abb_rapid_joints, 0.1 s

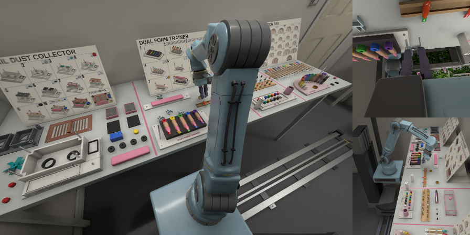R joints 23 21 6 99 -44 100 -53, 436 -166 92, -42 -6 -91, 15 -99 0, 14. Torso joints 297. Base. Camera 13 154 502, 61 -26 -75, -38 -92 0
MoveAbsJ [23.5,21.0,6.3,98.8,-43.8,100.3,-52.7], vmax, fine, tool0;
g_MoveTo 13.9;
Set_torso [296.6];
Set_base [0.0,0.0,0.0];

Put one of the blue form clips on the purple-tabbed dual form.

MoveAbsJ [18.3,23.1,4.6,101.0,-56.4,122.5,-57.2], vmax, fine, tool0;
g_MoveTo 8.5;
Set_base [0.1,0.0,0.0];
